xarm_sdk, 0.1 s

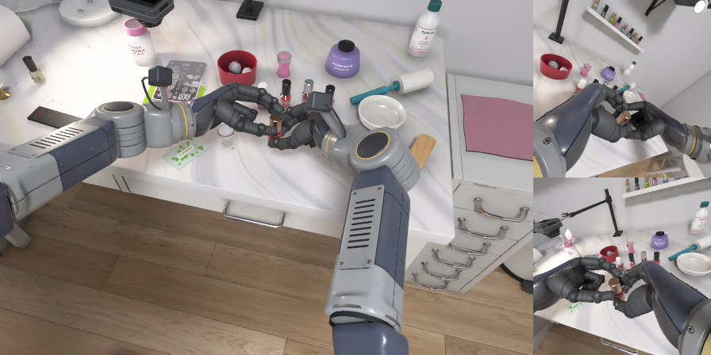R 608 -283 102, 5 75 -66, 100 -5 2, 17, tips 15 30 124, 23 62 126, 6 62 124, -10 43 56, -22 42 51. L 608 -273 136, 3 -95 -30, -100 -3 1, 26, tips 15 -26 124, 24 -67 125, 7 -67 125, -10 -40 66, -22 -39 59. Camera 168 -367 585, 58 13 -81, 24 -97 1
right.set_servo_cartesian([608.0, -283.2, 101.9, 178.0, -49.0, 88.9])
right.set_gripper_position(150)
right.move_thumb(14.6, 30.2, 124.1)
right.move_index(23.5, 62.5, 125.8)
right.move_middle(5.5, 61.8, 124.2)
right.move_ring(-10.1, 43.2, 55.7)
right.move_little(-22.1, 42.0, 50.7)
left.set_servo_cartesian([607.6, -273.4, 136.0, 178.6, -72.3, -86.6])
left.set_gripper_position(234)
left.move_thumb(14.6, -25.8, 124.2)
left.move_index(23.9, -67.2, 124.9)
left.move_middle(6.9, -67.3, 124.9)
left.move_ring(-10.0, -40.4, 65.7)
left.move_little(-21.6, -39.1, 59.0)

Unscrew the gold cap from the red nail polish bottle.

right.set_servo_cartesian([607.0, -283.1, 102.9, 177.9, -49.1, 89.1])
right.set_gripper_position(21)
right.move_thumb(16.3, 45.0, 119.8)
right.move_index(22.3, 53.8, 123.0)
right.move_middle(5.5, 55.9, 122.0)
right.move_ring(-10.4, 42.6, 56.0)
right.move_little(-21.5, 41.5, 51.0)
left.set_servo_cartesian([606.5, -274.5, 136.1, 178.6, -72.3, -86.8])
left.move_thumb(14.8, -25.6, 124.2)
left.move_middle(5.8, -67.3, 125.0)
left.move_ring(-10.0, -40.4, 65.9)
left.move_little(-20.9, -39.0, 58.3)
